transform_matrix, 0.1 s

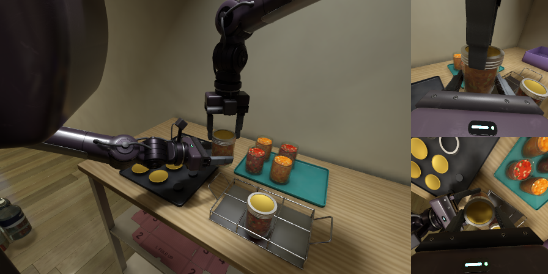R 285 -372 212, 0 0 -100, -8 -100 0, 70. L 286 -375 148, 12 -98 -18, -99 -12 1, 69. Base. Camera -192 -202 476, 85 -21 -48, -22 -98 3
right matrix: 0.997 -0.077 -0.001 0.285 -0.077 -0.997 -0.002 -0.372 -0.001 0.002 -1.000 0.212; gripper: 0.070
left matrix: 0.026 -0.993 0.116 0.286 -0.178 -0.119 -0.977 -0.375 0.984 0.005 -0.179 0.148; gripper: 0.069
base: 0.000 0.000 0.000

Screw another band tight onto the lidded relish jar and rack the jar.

right matrix: 0.962 -0.274 -0.002 0.285 -0.274 -0.962 -0.001 -0.371 -0.002 0.001 -1.000 0.212; gripper: 0.062
left matrix: 0.023 -0.993 0.117 0.285 -0.176 -0.120 -0.977 -0.375 0.984 0.002 -0.178 0.149; gripper: 0.057
